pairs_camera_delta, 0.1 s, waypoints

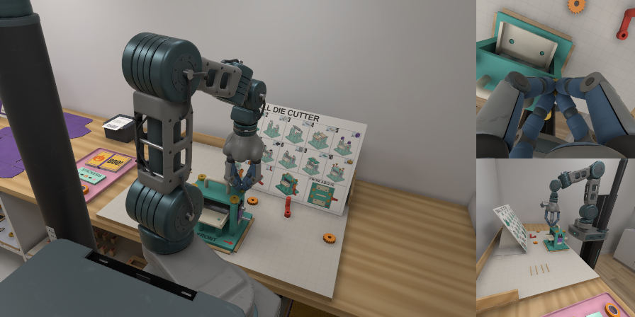R 11 67 911, -4 85 52, 70 40 -59, 8, tips 0 -14 157, 13 0 157, 0 13 157, -14 0 158. Base. Camera 711, 5 -85 -52

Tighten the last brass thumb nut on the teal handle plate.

position x=-1 y=+5 z=+2 rotation rx=-1.4 ry=+27.2 rz=+16.7 grip=+3 thumb thumb_x=+0 thumb_y=+0 thumb_z=+1 index index_x=+2 index_y=+0 index_z=+1 middle middle_x=+0 middle_y=+2 middle_z=+2 ring ring_x=+0 ring_y=+0 ring_z=+0 | base forward=+0 left=+0 turn_left=+0.0
